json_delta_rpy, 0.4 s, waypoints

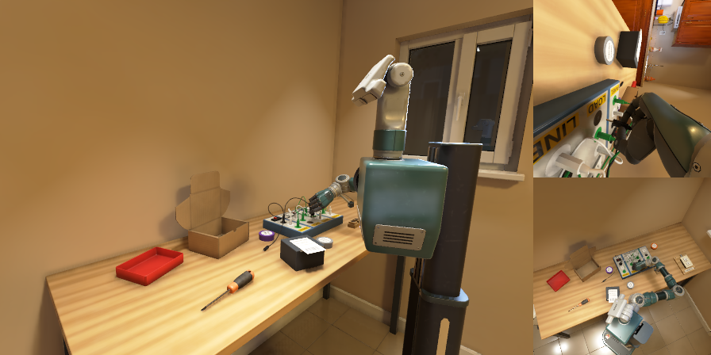R 289 -488 95, 79 -6 -62, 8 100 0, 1, tips 18 35 106, 18 58 107, 6 46 62, -10 43 56, -22 42 51. Base. Camera 170 722 453, 26 -95 -16, -96 -27 2

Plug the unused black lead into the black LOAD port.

{"arm": {"position": {"x": 1.5, "y": -0.1, "z": -0.3}, "grip": 0.00, "thumb": {"thumb_x": 0.7, "thumb_y": 8.3, "thumb_z": -4.4}, "index": {"index_x": 1.4, "index_y": -6.5, "index_z": -3.5}, "middle": {"middle_x": 0.0, "middle_y": 0.0, "middle_z": -0.1}, "ring": {"ring_x": -0.1, "ring_y": 0.1, "ring_z": -0.3}, "little": {"little_x": 0.4, "little_y": 0.0, "little_z": 0.3}}, "base": {"forward": -0.2, "left": -0.4, "turn_left": 0.0}}
